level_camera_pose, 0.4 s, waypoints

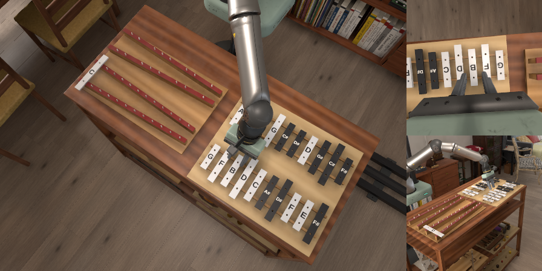R 81 990 272, -19 94 -28, -83 0 55, 35. Base. Camera 1942, -2 94 33, 100 2 0
R520748318481594472417500555035 B500500500

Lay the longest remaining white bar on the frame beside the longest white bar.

R529752310481594471417500555035
